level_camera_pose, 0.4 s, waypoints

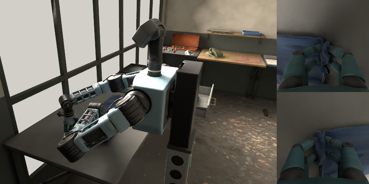R -375 754 1090, 6 99 16, 38 -17 91, 3, tips 19 -11 128, 19 8 127, -19 10 128, -19 -8 128. L -193 754 1018, 7 98 16, -34 17 -92, 1, tips 18 10 128, 19 -7 127, -19 -9 128, -19 10 128. Base. Camera 1512, 1 40 91, 100 -3 0
R406689522506599516538483591003t500500500i500500500m500500500r500500500 L452688504507598516466517408001t500500500i500500500m500500500r500500500 B500500500

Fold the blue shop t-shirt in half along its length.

R406683522506599516538483591000t500522488i500469479m500467477r500533477 L452683505507598516466517408000t500479489i500531478m500533477r500466475
